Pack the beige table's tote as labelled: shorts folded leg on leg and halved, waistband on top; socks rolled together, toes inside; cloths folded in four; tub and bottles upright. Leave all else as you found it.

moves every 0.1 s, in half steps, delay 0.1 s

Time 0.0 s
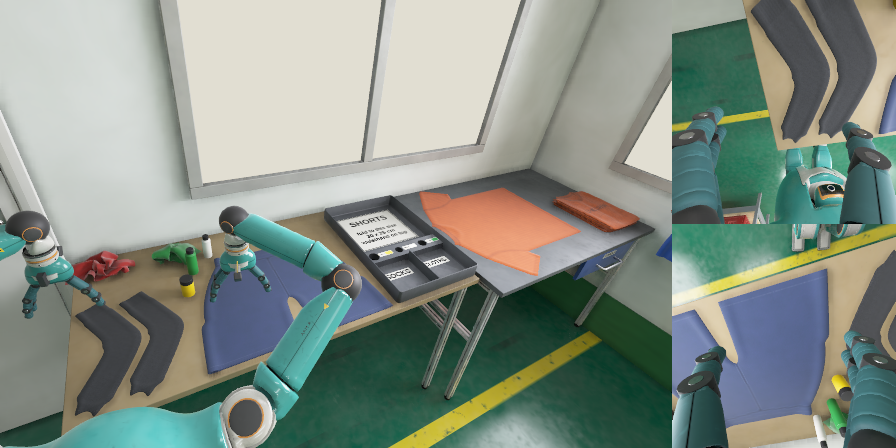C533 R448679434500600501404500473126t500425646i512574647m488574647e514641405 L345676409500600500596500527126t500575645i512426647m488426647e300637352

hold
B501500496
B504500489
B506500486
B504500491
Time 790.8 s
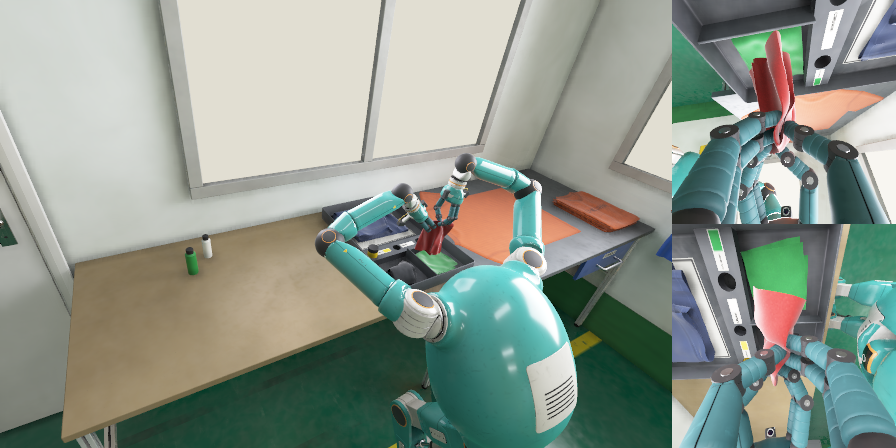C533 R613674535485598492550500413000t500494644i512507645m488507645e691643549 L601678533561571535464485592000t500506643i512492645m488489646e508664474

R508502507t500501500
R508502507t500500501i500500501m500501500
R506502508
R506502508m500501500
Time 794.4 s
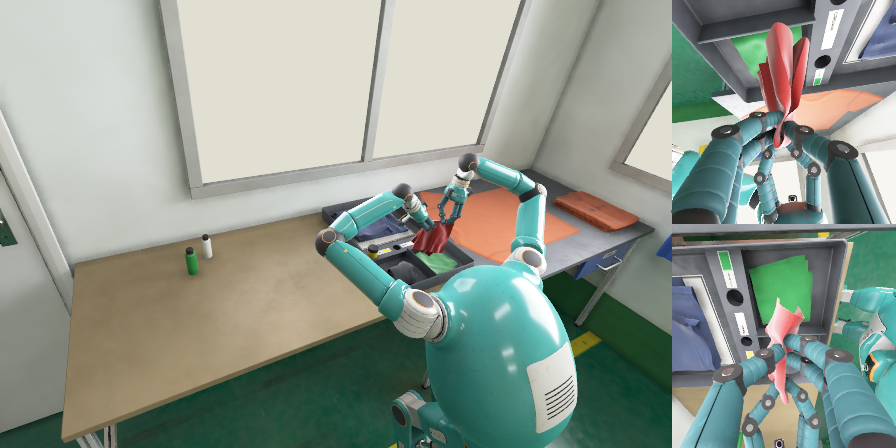C533 R618676542485598492549500413000t500493645i512507647m488508647e696646548 L602678533561571535464485592000t500506643i512492645m488491646e508664474

hold
hold
hold
hold
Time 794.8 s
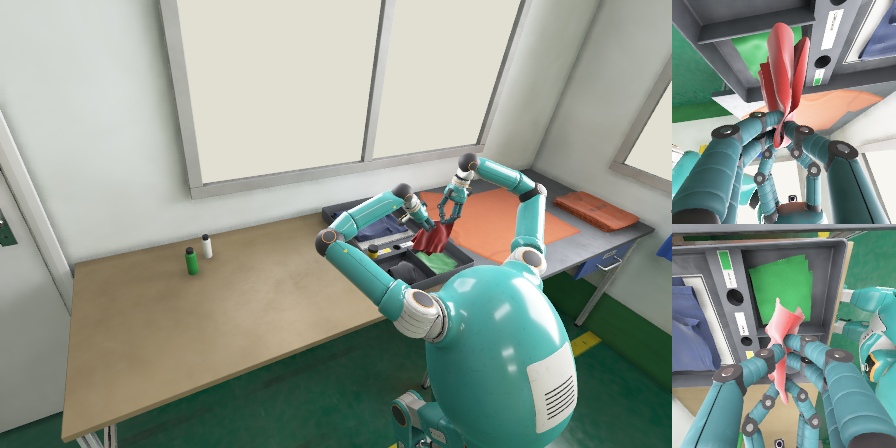C533 R618676542485598492549500413000t500493645i512507647m488508647e696646548 L602678533561571535464485592000t500506643i512492645m488491646e508664474

hold
hold
hold
hold
R506498495 L504498495
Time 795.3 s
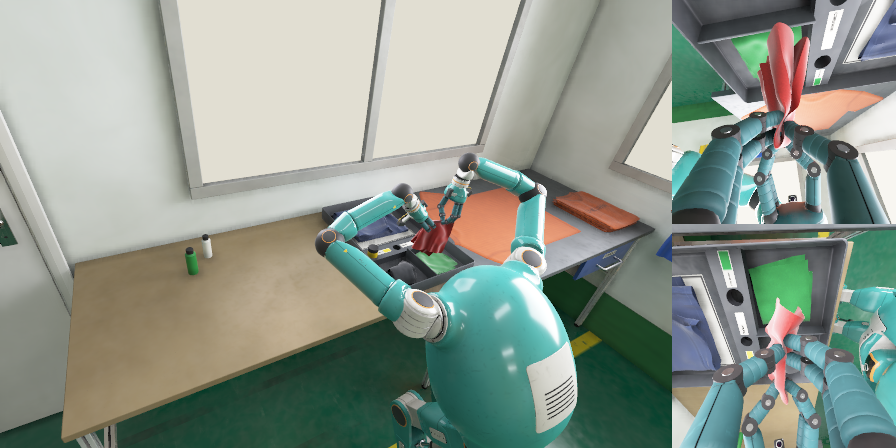C533 R618676542485598492549500413000t500493645i512507647m488508647e696646548 L602678533561571535464485592000t500506643i512492645m488491646e508664474

R510496490 L510496490497498500500
R517494485498500501500 L517494485496498501500
R521494482497500500500 L519492481494498502500
R522494479 L522492479494498502500
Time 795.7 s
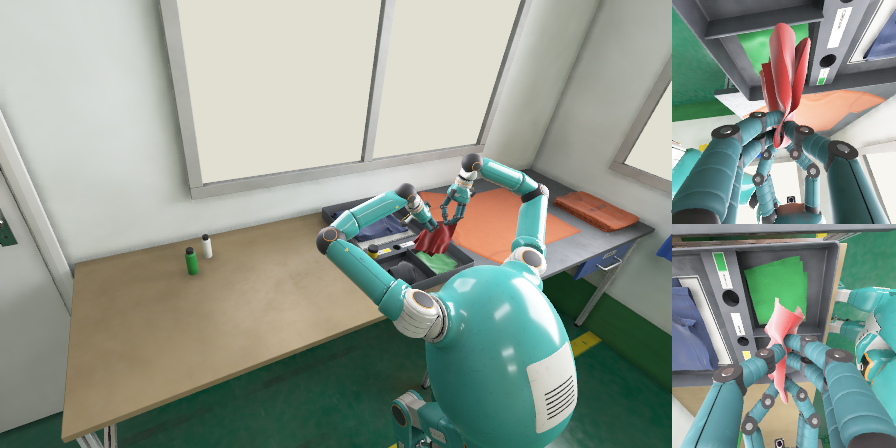C533 R622675538485598490550499413000t500493645i512507647m488508647e699646547 L605677530560573534463488592000t500506643i512492645m488491646e509661475

R522494479 L522494479496498501500
R522496479499500498500 L521496477496498501500m500517492
R522496479e519496489 L521496477494498499500
R522496479499500498500e521494487 L522496479494498499500e511480502
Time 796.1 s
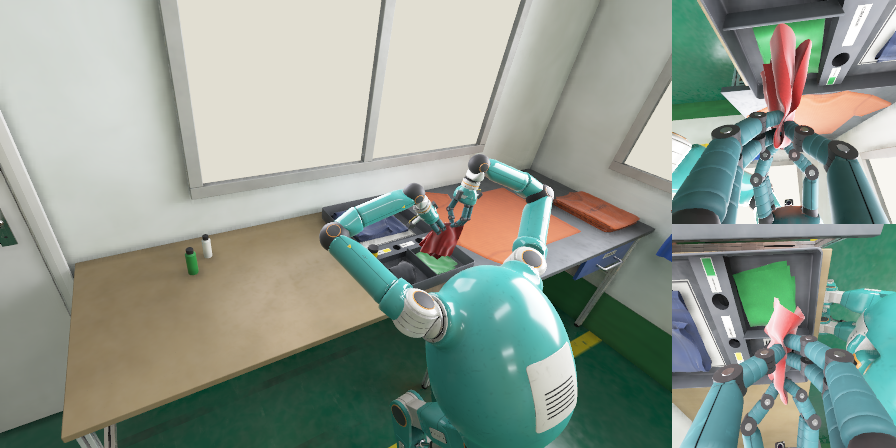C533 R627674533485598490549499413000t500493645i512507647m488508647e703646545 L610676525559574532461492592000t500506643i512492645m488491646e511658476

R522498479 L522496479494498502500
R522498479497500500500 L521496477494496502500
R522498479 L521498477496496501500
R521500477499500498500 L521500477496498501500
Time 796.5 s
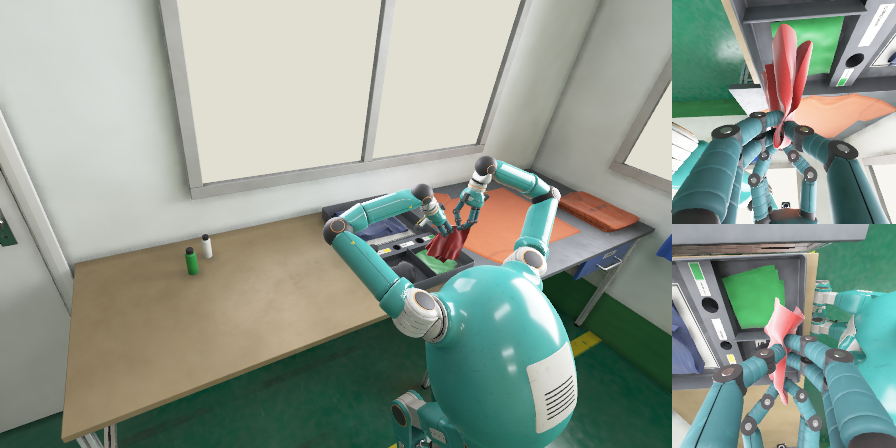C533 R631674529485598489549497413000t500493645i512507647m488508647e707646543 L614675520558576531459494591000t500506643i512492645m488491646e514654477

R521500477498500497500 L521500477493498500500
R521502477 L519500479493498500500
R519502479496500498500 L518500477494498502500
R519502479 L519502476494498502500
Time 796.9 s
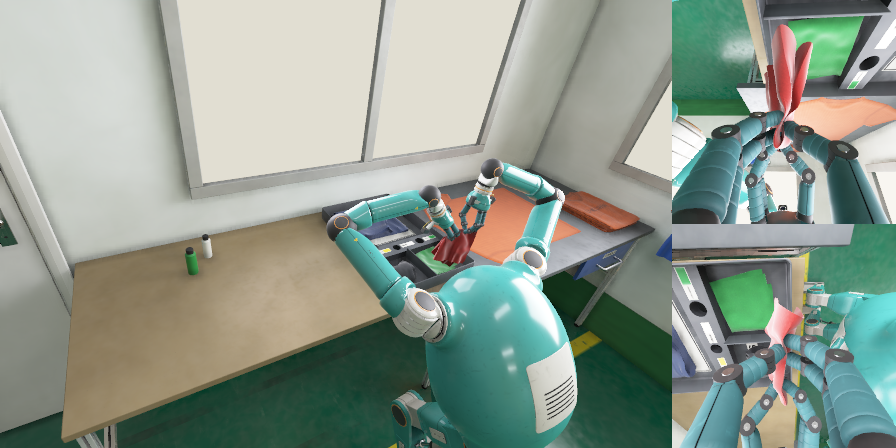C533 R635674524487598487549495413000t500493645i512507647m488508647e711646541 L619676515556578528458498591000t500506643i512492645m488491646e517651478

R521502477497500500500 L521502477494498502500
R521504477497500500500 L521502477494498502500
R521506477496498498500 L519504476493500500500
R519506479 L518506477493500500500
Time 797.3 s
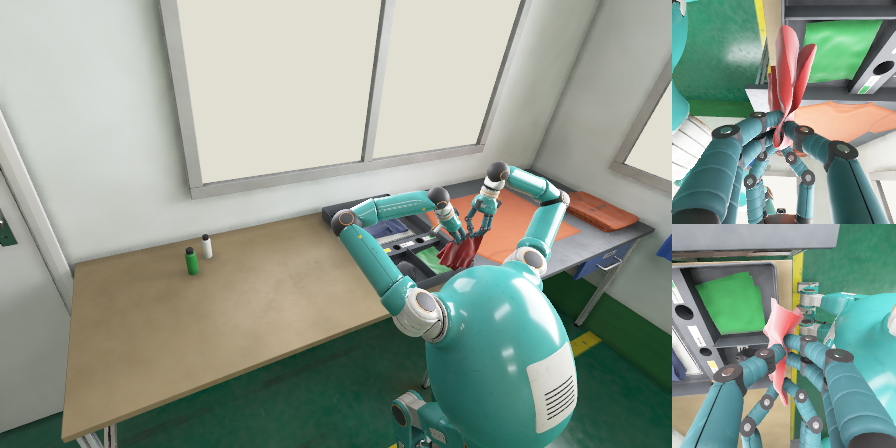C533 R640675518488598485550493414000t500494645i512507647m488508647e714647539 L624677509555580524457503590000t500506643i512492645m488491646e520649480

R519508479498500497500 L518506477494498502500
R519510479496500498500 L518510477492496503500
R516514481495500496500 L517512480491498501500
R511520485494500495500 L513518483490498500500
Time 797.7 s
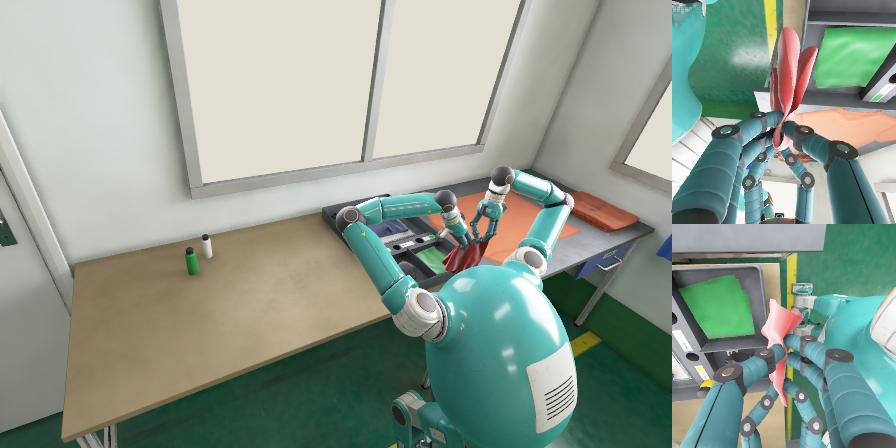C533 R644678513490598482550489414000t500494645i512507647m488507647e717648537 L627679505553582521455507589000t500506643i512492645m488491646e523647481

R506526488492500496500 L508524487490498497500
R504528492493500498500 L505528489492500496500
R504528495495500496500 L502530493495502496500
R503530498495500496500 L502530496495500496500
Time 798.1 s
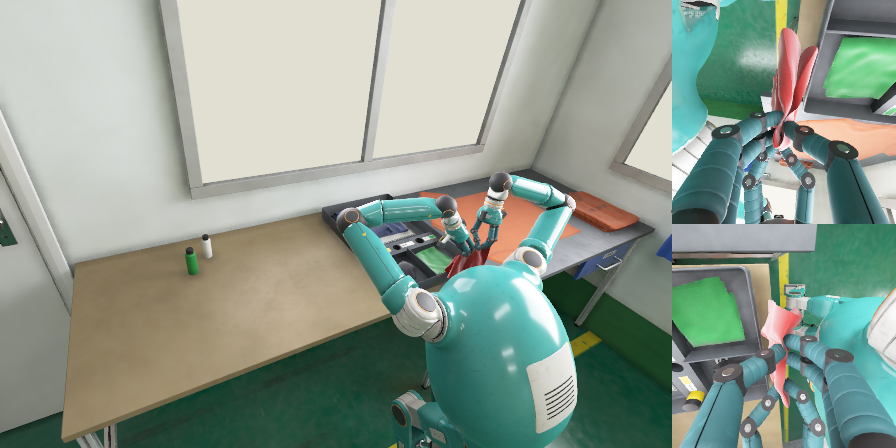C533 R645683511492597478549484414000t500494645i512507647m488507647e719650536 L628685503555582517455513588000t500506643i512492645m488491646e523650483

R502530499495500496500 L500530497493500498500
R501530502492500496500 L500530500493500498500
R498530504492500496500 L498530501494500495500
R496528508495500496500 L496530505494500495500
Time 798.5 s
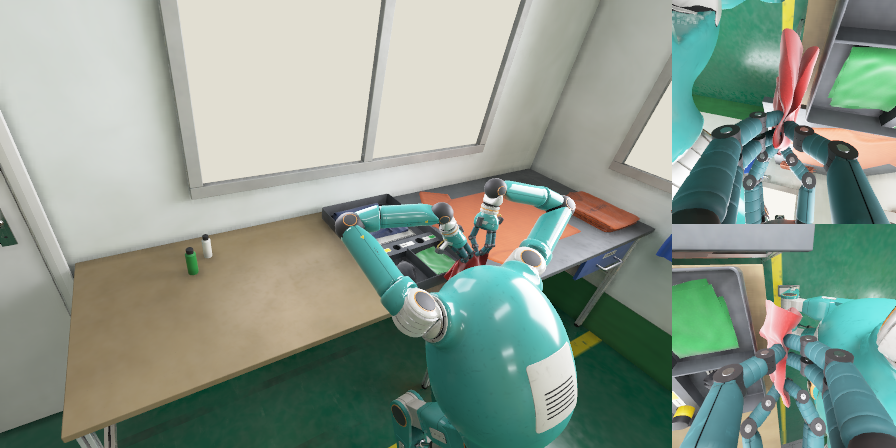C533 R645690512495596473549478416000t500494645i512507647m488507647e719652537 L629691502558581513455518587000t500506643i512492645m488491646e522656484

R493528510495500496500 L493528510493500498500
R492526513492500496500 L492526513493500498500
R492524516492500496500e490500507 L491526514492500496500
R489522518492502496500 L489524515491500494500
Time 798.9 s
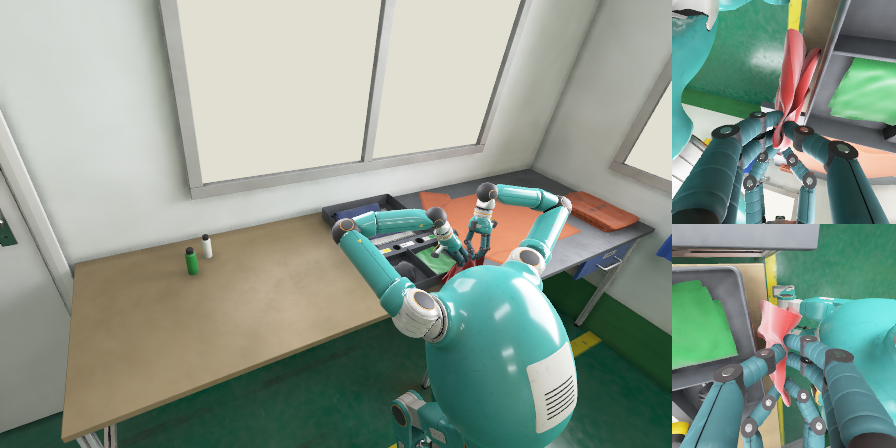C533 R643696514498594467548472417000t500494645i512507647m488507647e718653539 L627697505560580508456524586000t500506643i512492645m488491646e520662485

R487518519494500495500 L487520519494500495500
R488514524495500496500 L485516523494500495500
R486510525495500496500 L485512523492500496500
R484510526495500496500 L486510525493500498500
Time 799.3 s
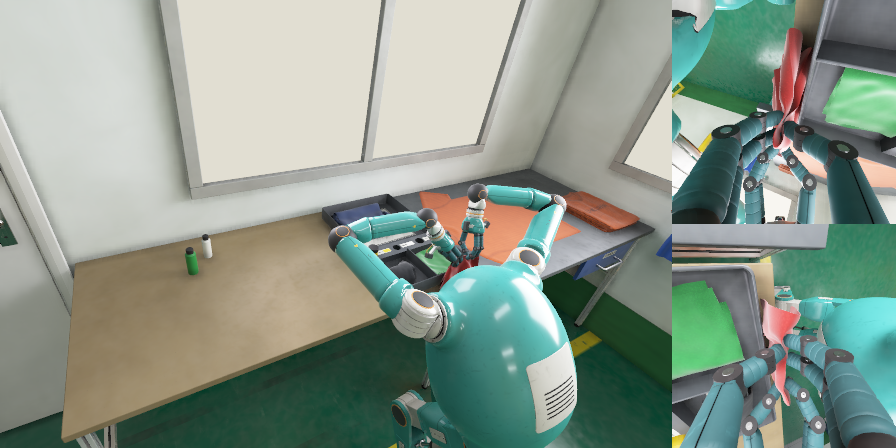C533 R640699519501593462547466418000t500494645i512507647m488507646e714654542 L624701510563578503457531585000t500506643i512492645m488491646e518669484

R484508526495500496500 L484510526495500496500
R484508526493500498500 L484508526495500496500
R484506526495500496500 L483506527496500498500
R484506526496500498500 L484506526496500498500
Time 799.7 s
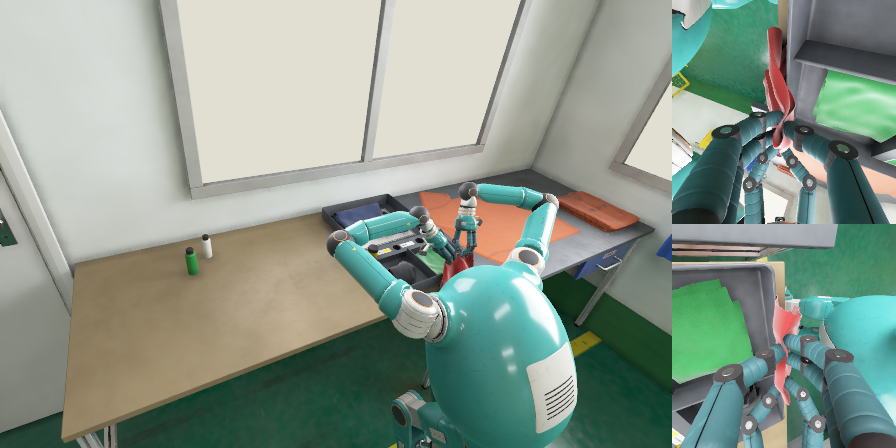C533 R636701526504591458546461420000t500494645i512507647m488507646e709655546 L621703516565576500458536583000t500506643i512492645m488491646e517673484

R484506526 L484506526
R486506525 L483506525497500500500
R486506525499500498500 L483506525
R484504526 L484506526499498498500
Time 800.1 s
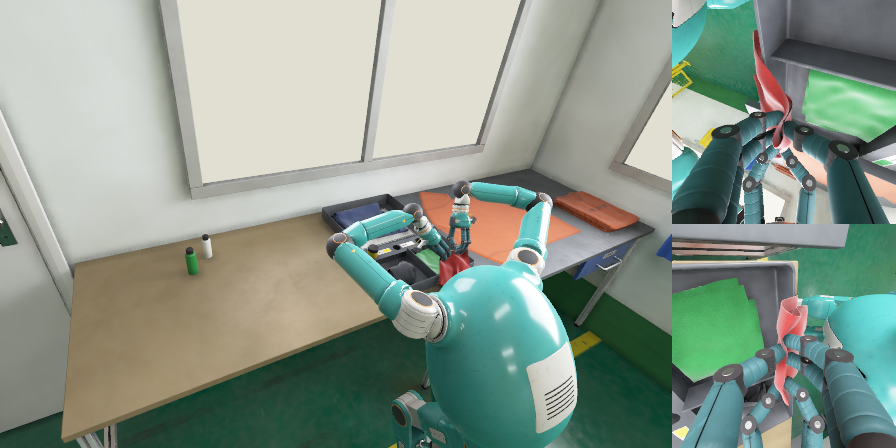C533 R633703531505590456546459421000t500494645i512507647m488507646e705656548 L617704522565576498458538583000t500506643i512492645m488491646e517675484

R484504526499500498500 L484504526
R484504526e481500509 L484504526497500500500
R486502525499500498500e483498507 L484502526
R489500518e486496505 L487502519
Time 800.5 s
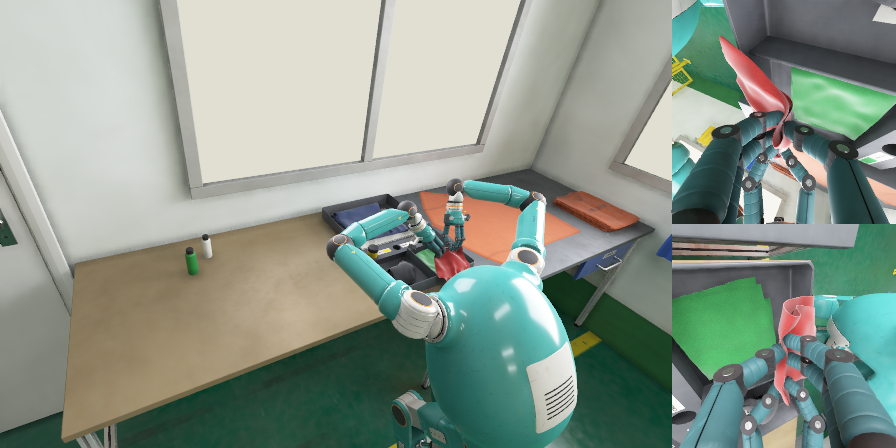C533 R630703537506589455545458422000t500494645i512507647m488507646e701657550 L614705528566575497458540582000t500506643i512492645m488491646e518677485

R493502510 L493500510
R496500505 L498500504
R500500503
hold
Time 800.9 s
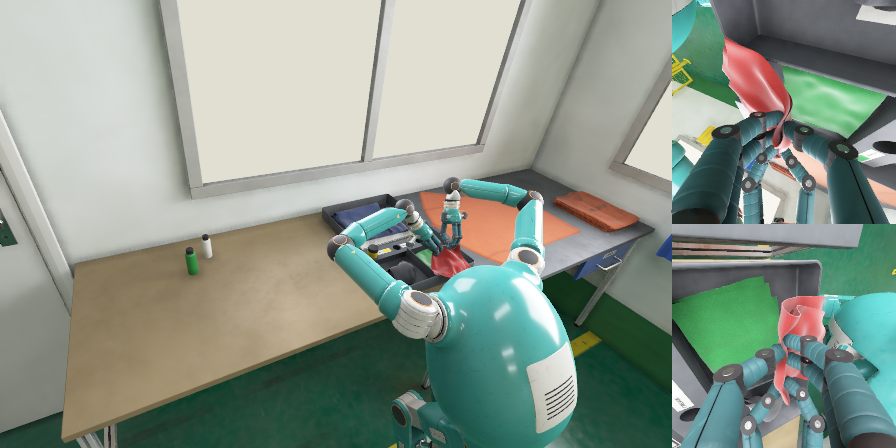C533 R629703538506589455545458421000t500494645i512507647m488507646e699657551 L614705529566575497458539582000t500506642i512492645m488491646e518677485

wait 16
R502500503 L500500503500500497500
R505500506 L502500506502498496500
R506500508 L505500506504496495500
R507502510 L505502506504496495500
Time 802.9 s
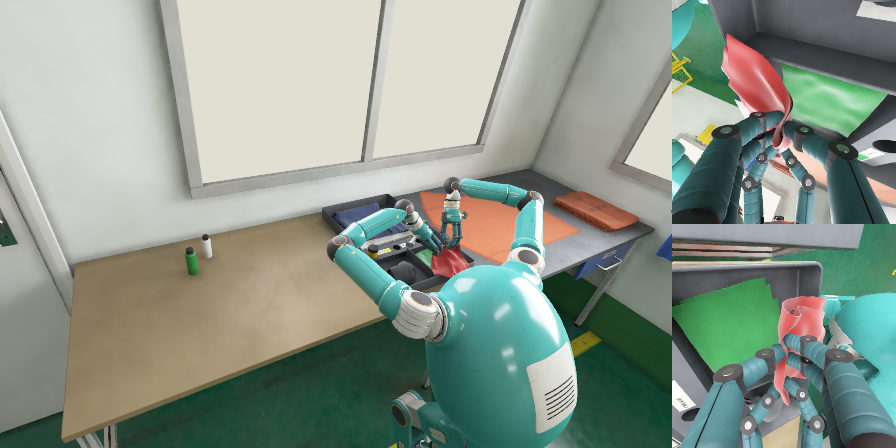C533 R630703539506589455545458421000t500494645i512507647m488507646e700657551 L614705530567574499458539582000t500506642i512492645m488491646e517678485

R507502510 L503502508502498493500
R505500511 L503502508502498493500
R503500510 L501502509504496495500
R503502510 L500502507504496495500
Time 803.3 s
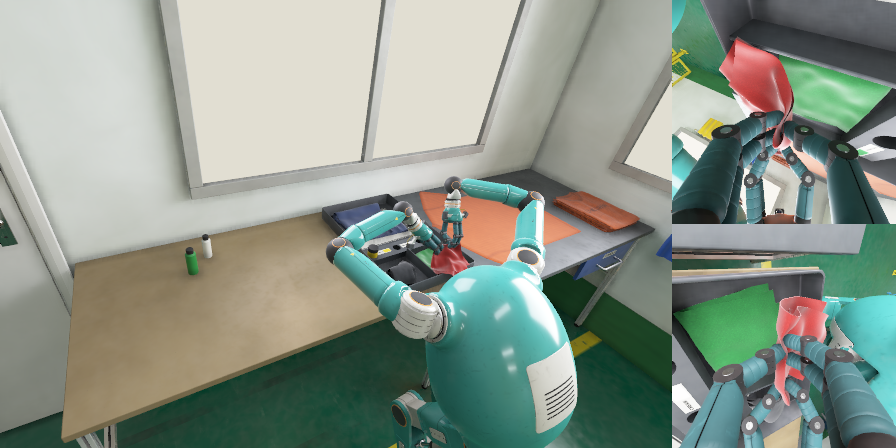C533 R631704541505589455545458421000t500494645i512507647m488507646e700657551 L615705531571571502458539582000t500506642i512492645m488491646e517680484

R503504510500502500500 L499502508504496495500
R500504510 L499502508502498496500
R498504511 L497504510500498497500
R498504511 L495504511500498497500
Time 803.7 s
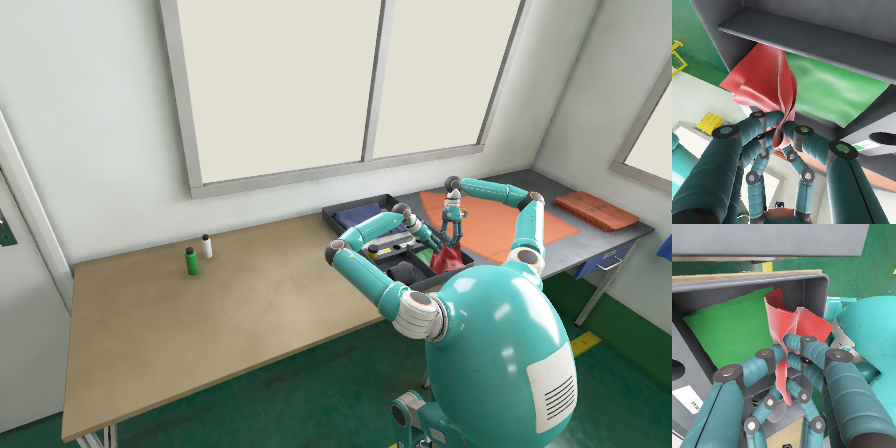C533 R631704544505589455545458421000t500494645i512507647m488507646e700658551 L615706534573568505458540582000t500506642i512492645m488491646e516682484

R497504510 L494504509
R497504510 L496504508502500499500
R498504511 L496504508502500499500
R497504510 L495504511502498499500
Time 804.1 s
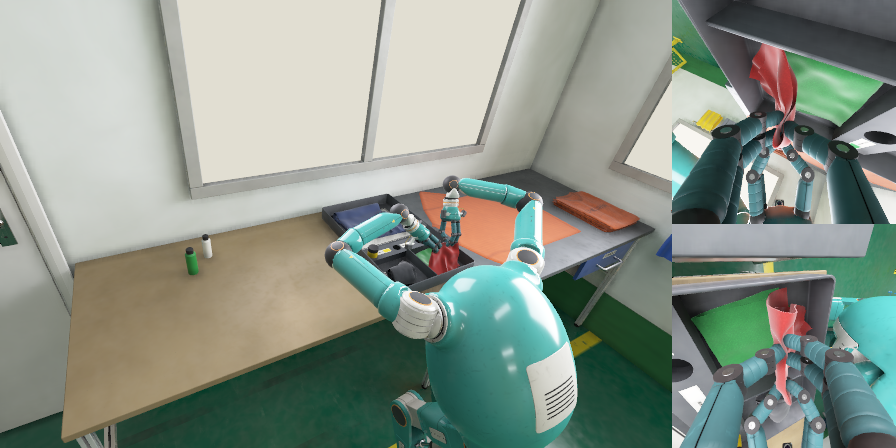C533 R631705546505589455545458421000t500494645i512507647m488507646e699658551 L615706536574567506458539582000t500506642i512492645m488491646e516683484

R497504510 L494504509502498499500
R497504510 L494506509
R496504508 L494506509500500497500
R496504508 L494504509
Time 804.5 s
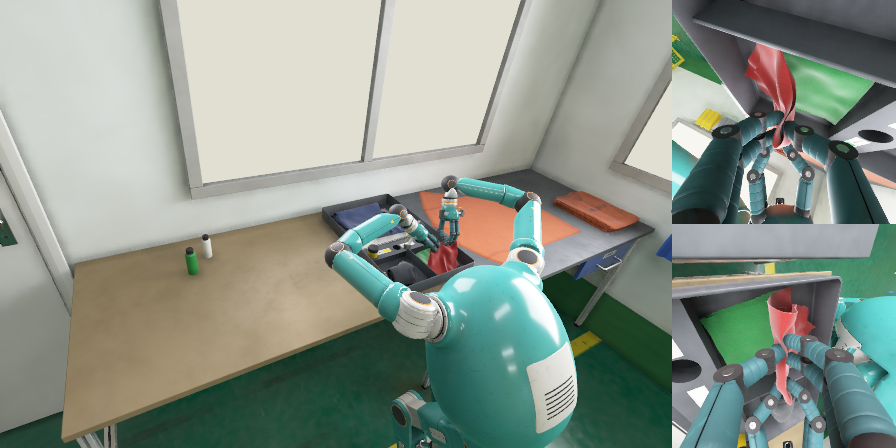C533 R630706548505589455544458421000t500494645i512507647m488507646e698659552 L614708538575566507458539582000t500506642i512492645m488491646e516685484

R495504511 L494504509502498499500
R495504511 L494504509
R496504508 L493506508
R496506508 L494506509
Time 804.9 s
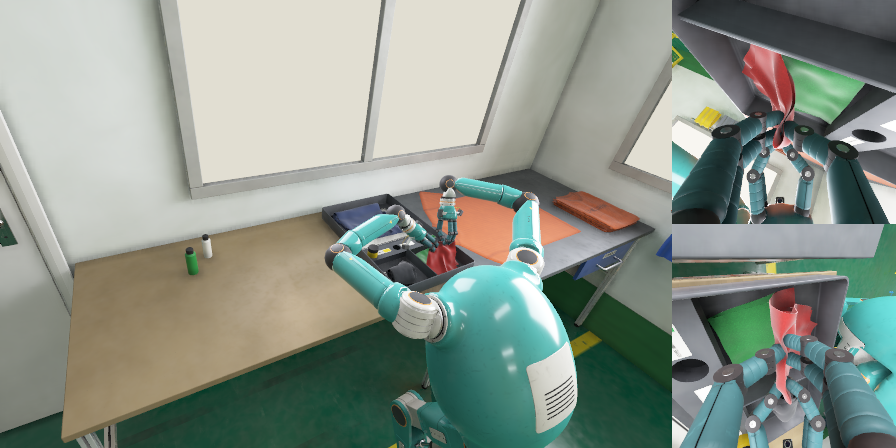C533 R629707550505589455545458421000t500494645i512507647m488507646e696659553 L613709540575565508457539582000t500506642i512492645m488491646e517686484

R496506508 L494506509502500499500
R496506508 L493506508
R496506508 L493504508
R496504508501500502500 L494504509
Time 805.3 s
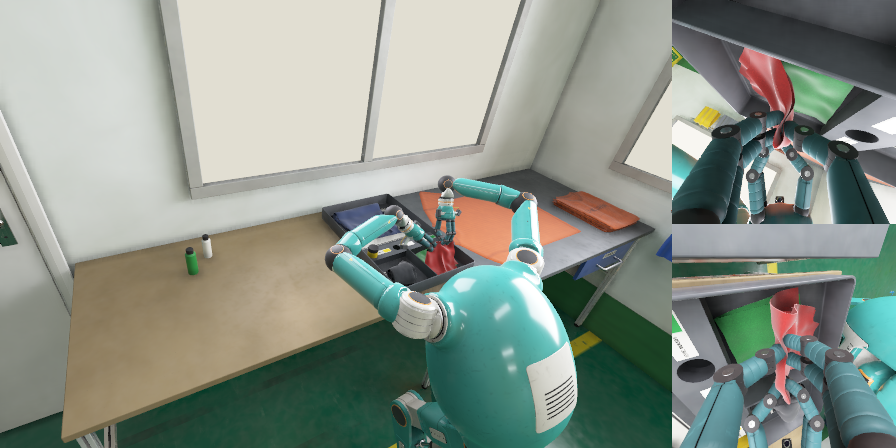C533 R628708552505589455545458421000t500494645i512507647m488507646e695660553 L612710542576565508458539582000t500506642i512492645m488491646e517687484

R496504508 L496506508
R496506508 L495506506501500502500
R496506508 L493506508
R496506508 L493506508
